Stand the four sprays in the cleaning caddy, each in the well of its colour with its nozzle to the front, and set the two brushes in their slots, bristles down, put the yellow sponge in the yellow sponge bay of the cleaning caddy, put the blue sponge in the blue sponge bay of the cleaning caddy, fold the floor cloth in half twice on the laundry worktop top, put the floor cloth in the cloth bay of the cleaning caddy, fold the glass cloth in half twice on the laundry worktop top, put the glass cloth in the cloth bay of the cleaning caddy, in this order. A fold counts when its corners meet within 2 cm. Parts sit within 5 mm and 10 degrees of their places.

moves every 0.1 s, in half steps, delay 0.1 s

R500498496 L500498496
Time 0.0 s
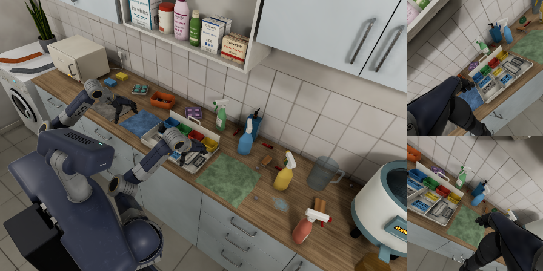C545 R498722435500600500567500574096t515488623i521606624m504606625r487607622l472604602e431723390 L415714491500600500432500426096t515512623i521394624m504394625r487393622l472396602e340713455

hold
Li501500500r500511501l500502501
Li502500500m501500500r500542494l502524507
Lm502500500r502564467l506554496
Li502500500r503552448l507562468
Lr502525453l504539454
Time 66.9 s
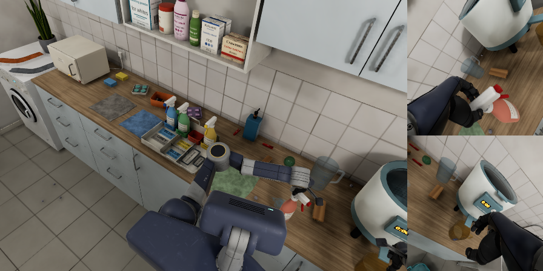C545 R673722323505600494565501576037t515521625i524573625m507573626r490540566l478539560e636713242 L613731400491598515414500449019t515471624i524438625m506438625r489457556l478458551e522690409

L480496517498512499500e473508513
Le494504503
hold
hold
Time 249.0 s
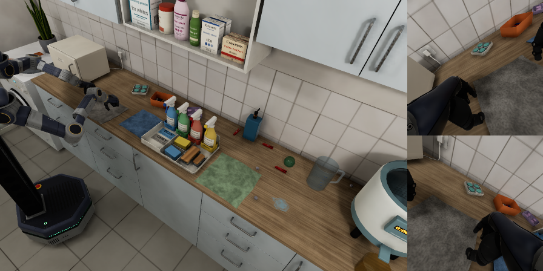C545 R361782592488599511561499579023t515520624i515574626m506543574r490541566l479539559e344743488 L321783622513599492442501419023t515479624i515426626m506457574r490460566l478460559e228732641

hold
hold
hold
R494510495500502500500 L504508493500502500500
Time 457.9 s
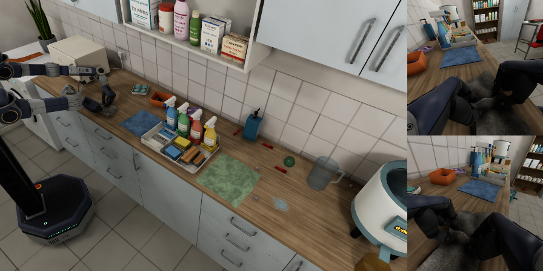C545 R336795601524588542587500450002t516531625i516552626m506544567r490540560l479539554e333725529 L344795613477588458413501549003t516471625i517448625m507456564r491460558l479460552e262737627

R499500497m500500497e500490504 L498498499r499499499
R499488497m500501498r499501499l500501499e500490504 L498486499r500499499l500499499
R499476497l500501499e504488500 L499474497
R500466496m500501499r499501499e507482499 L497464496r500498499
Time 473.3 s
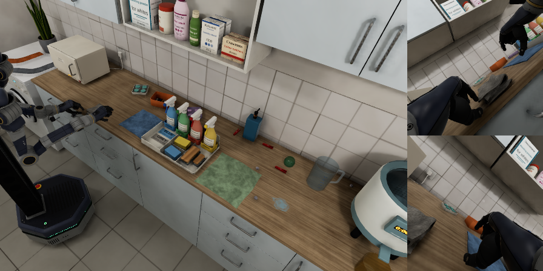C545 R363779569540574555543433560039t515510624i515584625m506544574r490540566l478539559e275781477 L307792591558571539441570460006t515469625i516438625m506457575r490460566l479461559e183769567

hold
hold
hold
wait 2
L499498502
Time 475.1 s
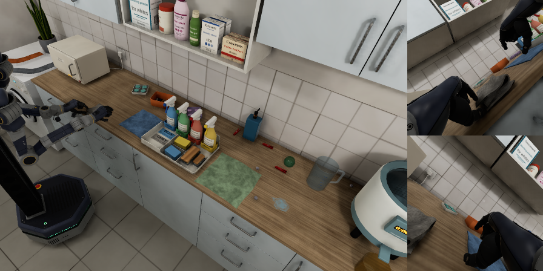C545 R363780569539574554543433560039t515510624i515584625m506544574r490540566l478539559e275781477 L314793595559570540442572461009t515471625i515436625m506457575r490460566l479461559e189772567

hold
L500500500
hold
L498498499
Lt500495500i501504500
Lt500494500
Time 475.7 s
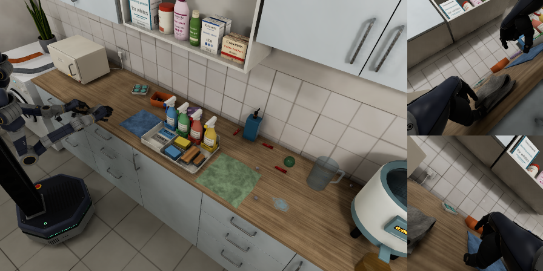C545 R363780569539574554543433560039t515510624i515584625m506544574r490540566l478539559e275781477 L315793596559570540442572460009t515471625i515436625m506457575r490460566l479461559e191773567

Lt500494500i501505500
Lt500494500i500505500
Lt500495500
Lt500495500i500505500
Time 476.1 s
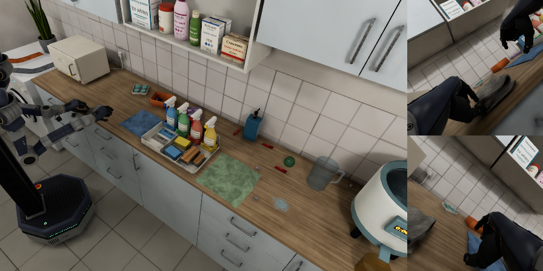C545 R363780569539574554543433560039t515510624i515584625m506544574r490540566l478539559e275781477 L315793596559570540442572460000t515464625i516441625m506457575r490460566l479461559e191773567

Lt500494500i501505500
Lt500493500i501506500
Lt500493499i501507499
Lt500492499i501509498
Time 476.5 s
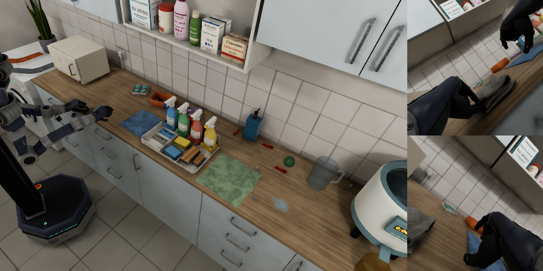C545 R363780569539574554543433560039t515510624i515584625m506544574r490540566l478539559e275781477 L315793596559570540442572460000t515460626i516443627m506457575r490460566l479461559e191773567

Lt500493498i501508498
Lt501486496i502514496m500500498r500500498l500500499
Lt501481493i503519493m500500497r500500497l501500497
Lt501480493i503519493m500500497
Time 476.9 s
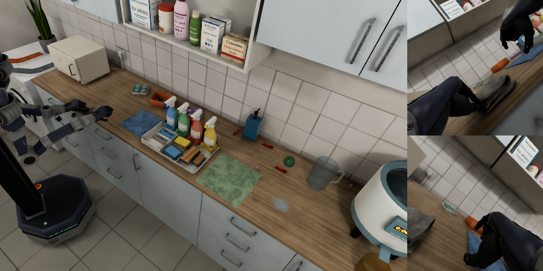C545 R363780569539574554543433560039t515510624i515584625m506544574r490540566l478539559e275781477 L315793596559570540442572460000t515460626i516445627m506457574r490460566l478461559e191773567

Lt502480493m500500497r500500497
Lm500500497r500500497l501500497
Lm500500497
Lm500500497r500500497
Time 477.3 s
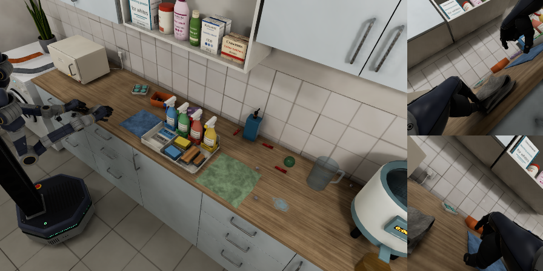C545 R363780569539574554543433560039t515510624i515584625m506544574r490540566l478539559e275781477 L315793596559570540442572460000t515460626i516445626m506457570r490460562l479461556e191773567

Lm500500497r500500497l500500498
Lm500500497l500500498
Lm500500497r499499497l500499498
L498498499m500500497
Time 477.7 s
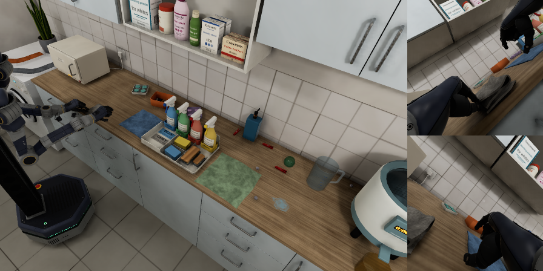C545 R363780569539574554543433560039t515510624i515584625m506544574r490540566l478539559e275781477 L315793596559570540442572460000t515460626i516445626m506457566r491460559l479461553e191773567

L502488496499498502500m500499498l500499499
L505478494498496504500m500499498r500499499l500499499
L511472492498494504500m500499499
L514472487498492504500m500499499r500498499l500499499
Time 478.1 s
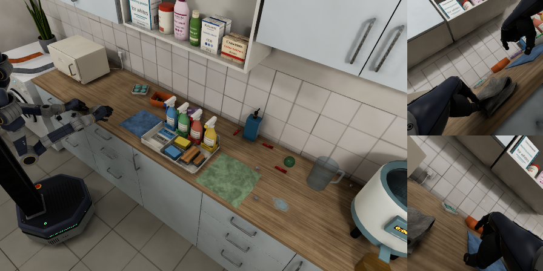C545 R363780569539574554543433560039t515510624i515584625m506544574r490540566l478539559e275781477 L316791595558571540442570459000t515460626i516446626m506456563r490459557l479459552e192773566

L516478482496490503500
L520488479497486501500
L515500481500486500500
L506510488503488499500t501482494
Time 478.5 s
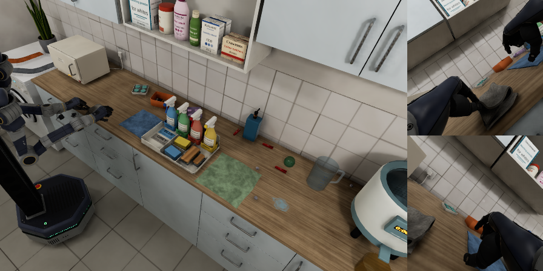C545 R363780569539574554543433560039t515510624i515584625m506544574r490540566l478539559e275781477 L319787592553573543444568453000t515458626i516447626m506455563r490457556l478459551e199777568

L496516495504490497500
L488518501502494496500
L487518504502498496500
L488514505504500497500
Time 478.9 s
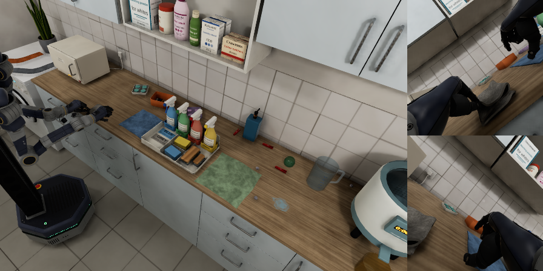C545 R363780569539574554543433560039t515510624i515584625m506544574r490540566l478539559e275781477 L319790591550571549449570450000t515457625i516447626m506455563r490457556l478459551e202777569

L495510502
hold
hold
hold
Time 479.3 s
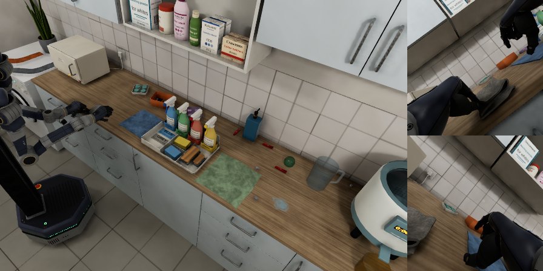C545 R363780569539574554543433560039t515510624i515584625m506544574r490540566l478539559e275781477 L318792591551570550450571451000t515457625i516447626m506455563r490457556l478459551e200777569

L497498501t501486495i503515494m500500501l500500501
Lt500495497i501506497m500501505r500501502l501502502
L498498499t499506499i499496499m500499507r500502507l501502505
Lt499510499i498493499m500501509r500502506l501502507
Lt500510499i499493499m500502505l500501506
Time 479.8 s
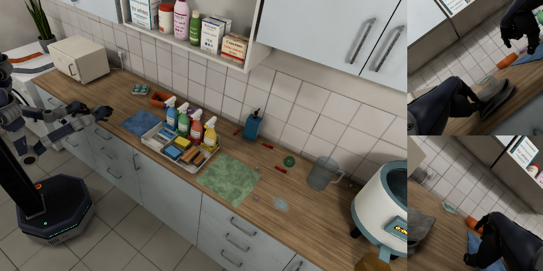C545 R363780569539574554543433560039t515510624i515584625m506544574r490540566l478539559e275781477 L318792592551570550450571451000t515459625i517445626m506456567r490459558l479460553e200777569

L498498499i499495500m500501504r500500502
Lt500506500m500500502r500500502l500500502
Li500500501r500500502
Li500501500m500500501r500500502
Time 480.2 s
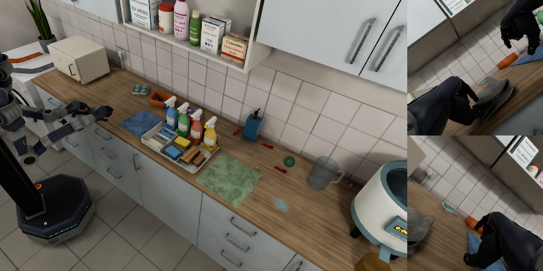C545 R363780569539574554543433560039t515510624i515584625m506544574r490540566l478539559e275781477 L318792592551570550450571451004t515466624i516439625m506457573r490460563l478461559e200777569

L498498499i500501500r500500502
L498496499
hold
L496498495
L488498489t499501501
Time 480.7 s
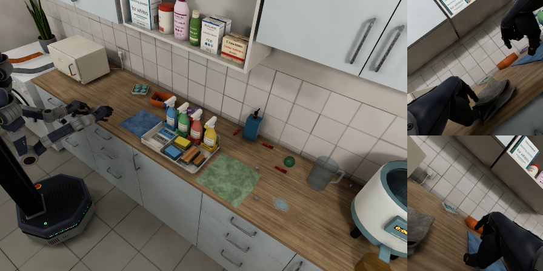C545 R363780569539574554543433560039t515510624i515584625m506544574r490540566l478539559e275781477 L318791592551570550450571451006t515468624i516439625m506456574r490460566l479461560e200777569

L482498482
L482498479
L477498479
L474498480
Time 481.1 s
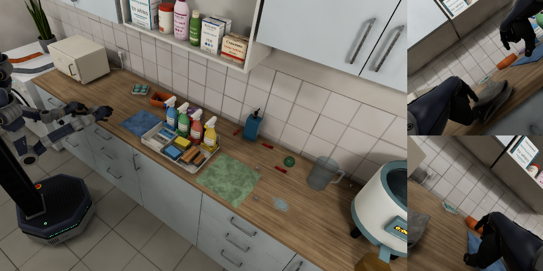C545 R363780569539574554543433560039t515510624i515584625m506544574r490540566l478539559e275781477 L315791588551570550450571451006t515469625i516439625m506456574r490460566l479461560e198776569

L473500479t500499500
L474500480
L481500485t501498500
hold
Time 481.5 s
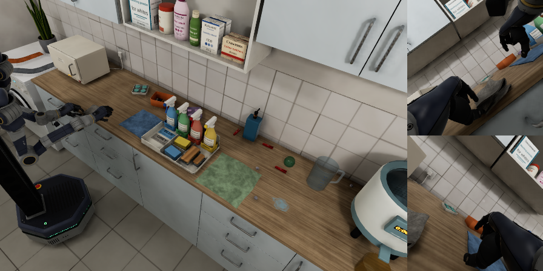C545 R363780569539574554543433560039t515510624i515584625m506544574r490540566l478539559e275781477 L309791584551570550450571451006t515468625i516439625m506456574r490460566l479461560e194774570

Lt500499500
hold
hold
R489496512495498506500t500506500i500495500
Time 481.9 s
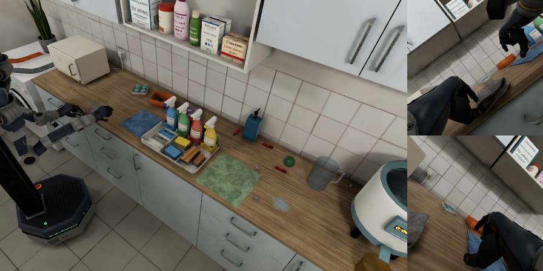C545 R363780569539574554543433560039t515510624i515584625m506544574r490540566l478539559e276781477 L309791583551570550450571451004t515467625i516439625m506456574r490460566l479461560e193774570

R478492529486494513500
R467488546477492522500t500506500i500495500
R460486560471492530500t500504500i500495500
R455482569469492533500t500503500i500495500
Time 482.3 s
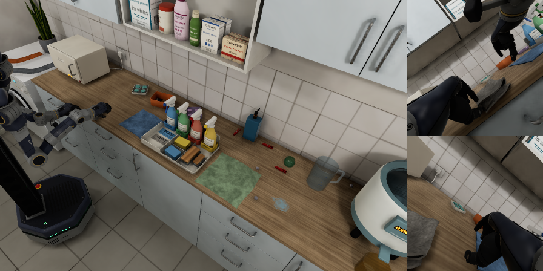C545 R357779576527585546548447570031t515515624i515579625m506544574r490540566l478539559e288780475 L309791583551570550450571451004t515467625i516439625m506456574r490460566l479461560e194774570

R452482570468492535500t500503500i500495500
R448488565466490534500t500504500i500495500
R446494560467490533500t500504500i500496500
R445500550470492532500t500504500i500495500 L496498498
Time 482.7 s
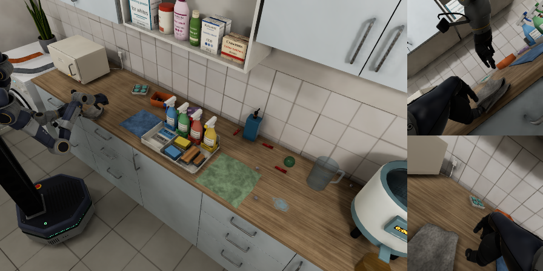C545 R346777591500597523552480583024t515519624i515573625m506544574r490540566l478539559e318770486 L309791583551570550450571451004t515467625i516439625m506456574r490460566l479461560e194774570

R444506543473492531500t500504500i500496500
R445510537474492529500t500504500i500496500
R447514533474492527500t500504500i500495500
R447516533474492527500t500504500
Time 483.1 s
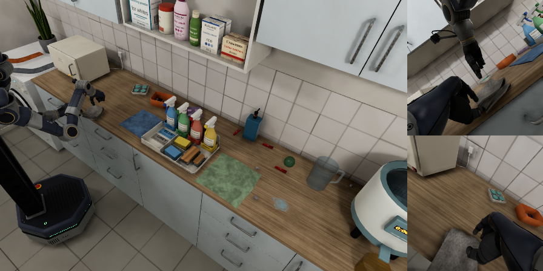C545 R333779600477597501548510587017t515524624i515569625m506544574r490540566l478539559e327759503 L308791583551570550450571451004t515467625i516439625m506456574r490460566l479461560e193774570

R448514531475492525500t500504500i500495500
R455510526480492521500t500504500i500495500
R466508518484494517500t500504500i500495500
R482504509t500505500i500495500
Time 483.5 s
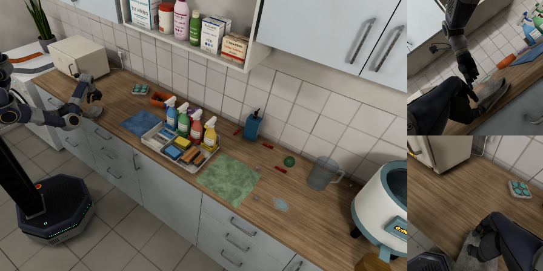C545 R323781605461591484540532586011t515528624i516564625m506544574r490540566l478539559e327751516 L308791583551570550450571451004t515467625i516439625m506456574r490460566l479461560e193774570

R495500502499500502500t500504500i501495500
Rt500505500i501495500
Rt500505500i501495500
Ri500495500
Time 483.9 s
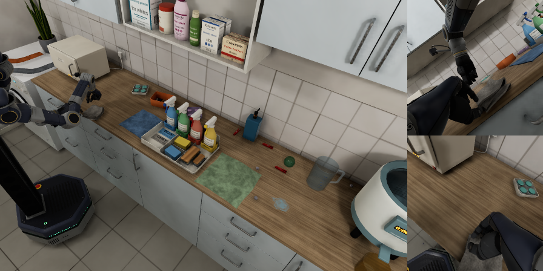C545 R320782606458589481538536585001t515534624i516557626m506544574r490540566l478539559e326750519 L308791583551570550450571451004t515467625i516439625m506456574r490460566l479461560e193774570

Rt499505500i500495500
Rt499505500i500496500
Rt500505500
hold
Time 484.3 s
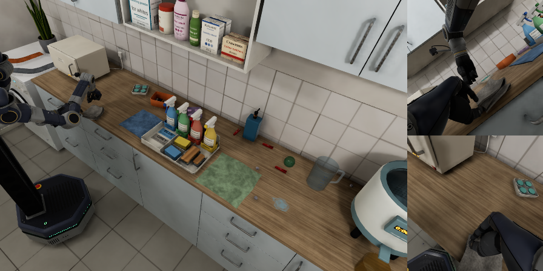C545 R321782606458589481538536585000t515539625i516552626m506544574r490540566l478539559e326750519 L308791583551570550450571451004t515467625i516439625m506456574r490460566l479461560e193774570

Rt501505498i501494498
R499500497498502499500m500500497r500500497l500500498 L499500497t500504500i499497500
R498504499492506498500 L503506495497498501500
R495506502486510497500m500500497r500500497l501500497 L506510492496496503500
R491512504479516493500m500500497r500500497l501501498 L509514491495496504500t500501500i500498500
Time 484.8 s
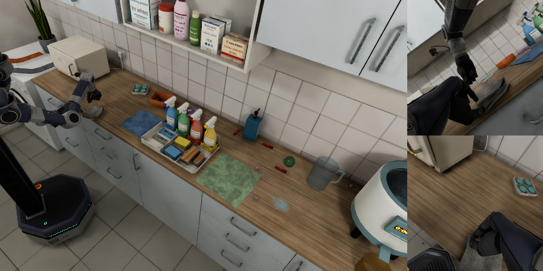C545 R321782606458588479540538583000t515540624i517551625m506544572r490540564l478539558e326749520 L309792583551571549450571450008t515470625i515437625m506456574r490460566l479461560e194774570

R490516506471522491500r500501498 L508518493495496504500
R490516506467524490500m500500498r500501498l500501499 L509516496
R490516506469524490500l500500499 L510514498499498502500
R491518504474520493500 L512512502
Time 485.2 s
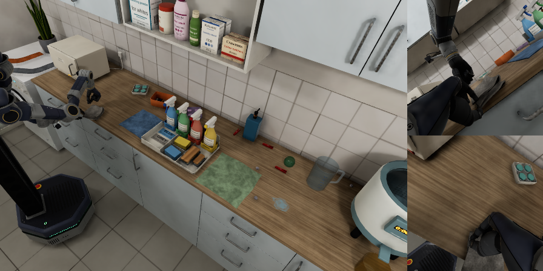C545 R319786607459585467554551567000t515540624i517551625m506544569r490541561l479540556e323743529 L311795582548573549449568447010t515471625i515436625m506456574r490460566l479461560e198776570

R495518502480514494500 L512512504
R499516497488508496500t500504499 L511510506
R500516496i501496499 L511506506
R502518496 L510504507
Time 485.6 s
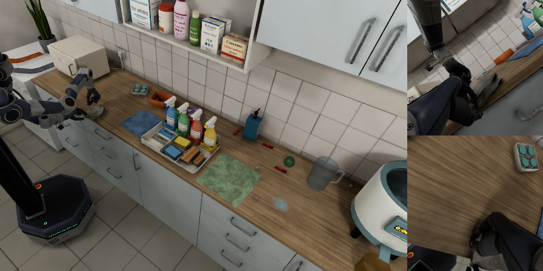C545 R318790608458581459563559551000t515540624i517551625m506544568r490541561l479540555e318738536 L313798583547573549449568447010t515471625i515435625m506456574r490460566l479461560e201777570

R502518496 L509504509
R502516496 L509502509i500502500
R502514496t501506498i501493498 L507502508
Rt501511496i502488495m500500499r500500499 L503494506
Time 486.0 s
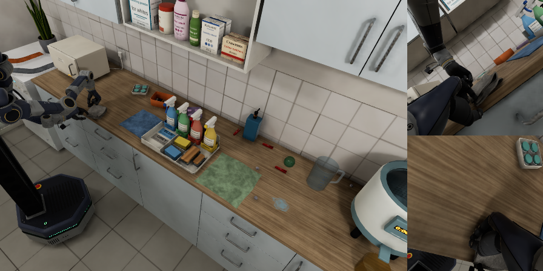C545 R318793607458581459563558551000t515540624i517551626m506544568r490541561l479540555e317739536 L316798585547573549450568447011t515471625i515434626m506456574r490460566l479461560e202778570

Rt501513495i502486494m500500497r500501498l500501498 L501486503
Rr500501497 L500480500i500502499
Rt502513496m500500497l500501498 L500478500
Rm500501498r500501498l500501498 L502478501
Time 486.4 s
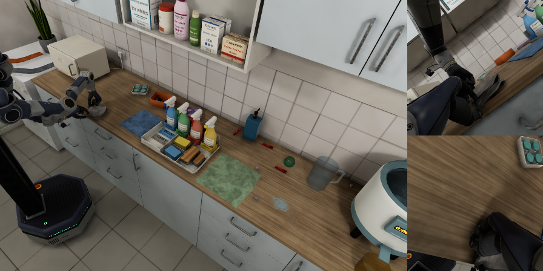C545 R319795607458581459563558551000t514540624i517550625m506544566r490542559l478541553e317739536 L316795586547574549449568447009t515471625i515436625m506456574r490460566l479461560e203778570

Rm500501498r499501498 L503480504i499499500
Rt502513495m500501498
Rl500500499 Li500499501
hold
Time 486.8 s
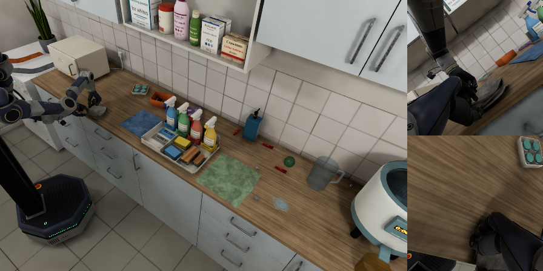C545 R319794607458581459563558551000t514540624i517550625m506545564r490543556l478542551e317739536 L317792587547574549449568447009t515471625i515437625m506456574r490460566l479461560e203778569

hold
hold
hold
L500500496
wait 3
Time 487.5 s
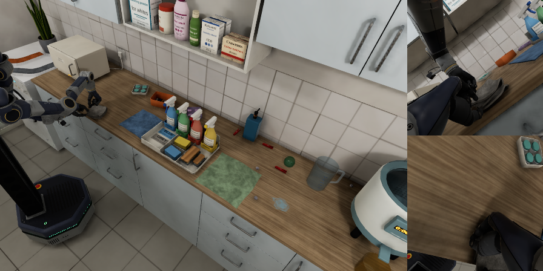C545 R319794607458581459563558551000t514540624i517550625m506545563r489543556l478542551e317739536 L317792586547574549449568447010t515471625i515436626m506456574r490460566l479461560e203778570

L492498494
L483498489
L477498483
L477496483
L478496486
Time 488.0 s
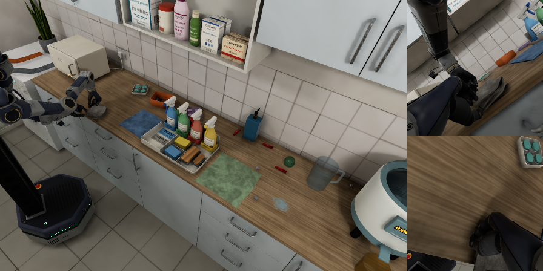C545 R319794607458581459563558551000t514540624i517550625m506545563r489543556l478542551e317739536 L314792585547574549449568447010t515471625i515436626m506456574r490460566l479461560e201777570

R499500497 L481498488
L489500492
hold
hold
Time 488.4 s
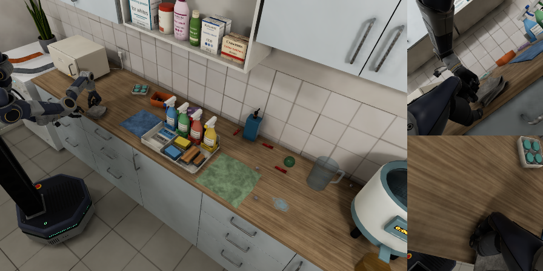C545 R318795607458581459563558551000t514540624i517550625m506545563r489543556l478542551e317739536 L310791582547574549449568447010t515471625i515436626m506456574r490460566l479461560e198776570

R498490499 L505500498505500496500t500502500i499497500
R496480500 L510502498509500491500t500511500i499489500
R496472500502500496500 L514502498513500489500t500513500i500487500
R497472501502500492500 L518502500514500487500
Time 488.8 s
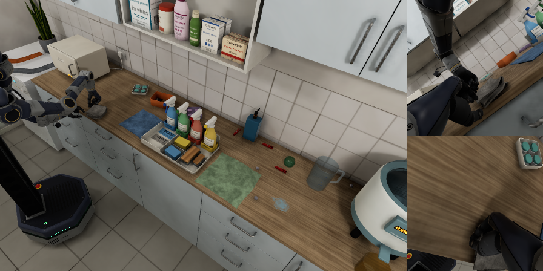C545 R318793608458581459563558552000t514540624i517550625m506545563r489543556l478542551e317739536 L312792583549570551452571449014t515474625i515433626m506456574r490460566l479461560e199776570

R500476500505498487500e510496494 L519506503512500490500
R500480500509496482500e515502488 L518508505508500493500
R501486498509496482500i502487495 L517510507505500496500
R501492498506498485500t501504499i501496499m500501499r500501499l500500499 L516510508
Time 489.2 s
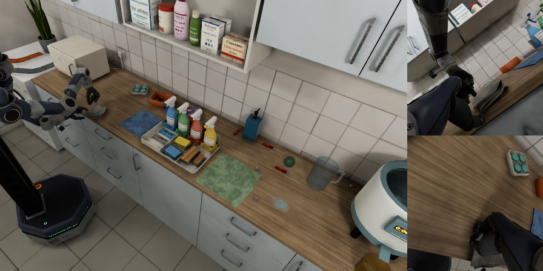C545 R319788608467586462567550555000t514540624i517550625m506545563r489543556l478542551e319739535 L316793584554562557457579455029t515484625i515423626m506456574r490460566l479461560e203778571

Rt501503499i501497499m500500501r500500501l501499501 L511512508
R498498499501498498500t501502499i501497499m500499503r500499502l501499502 L507512504
R499498497m500499504r500498503l501499503 L504512500
Ri500500499m500499505r500499504l501499503 L501512498
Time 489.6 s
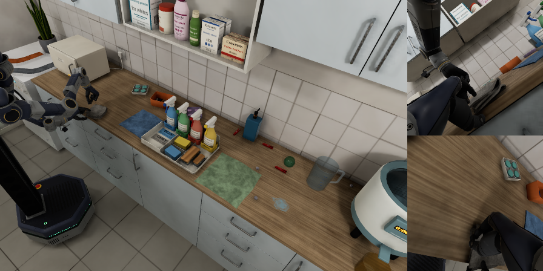C545 R319787609473589464570544557000t514539624i517550625m506545564r490543557l478541551e320740534 L319795586555561557458579456029t515484625i515423626m506456574r490460566l479461560e205778571

Rm500499504r500499504l501499503 L499514497
Rm500499503l501499503 L498514499
Rm500500502 L498512499
Rl500500501 L499510497
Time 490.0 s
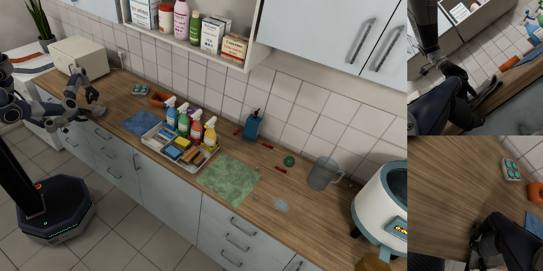C545 R319787608473590464570544557000t514538624i517549625m506543569r490541561l479540555e320740533 L319798586555561557458579456029t515484625i515422626m506456574r490460566l479461560e206779571

L498506495i500501499
L497502494
L494500490
Rt500504498 L490500488i500503500
